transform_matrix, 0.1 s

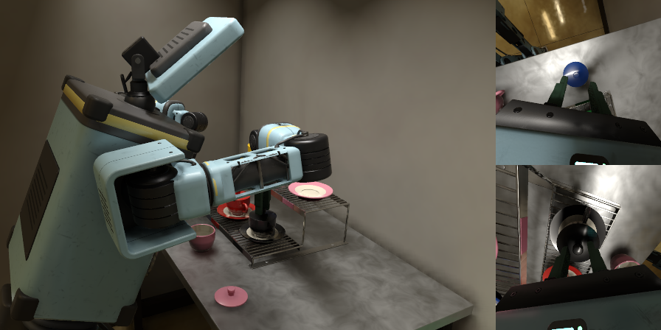R 462 28 130, 1 -1 -100, -87 -48 0, 34. L 305 362 140, -30 17 -94, 51 86 -1, 40. Base. Camera -167 -974 666, 47 82 -32, 87 -49 3
right matrix: 0.484 -0.875 0.012 0.462 -0.875 -0.485 -0.013 0.028 0.017 -0.004 -1.000 0.130; gripper: 0.034
left matrix: -0.809 0.505 -0.299 0.305 0.477 0.863 0.166 0.362 0.342 -0.009 -0.940 0.140; gripper: 0.040
base: 0.000 0.000 0.000

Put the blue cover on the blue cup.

right matrix: 0.484 -0.875 0.011 0.462 -0.875 -0.484 -0.011 0.028 0.015 -0.004 -1.000 0.133
left matrix: -0.809 0.505 -0.299 0.306 0.477 0.863 0.166 0.362 0.342 -0.008 -0.940 0.137
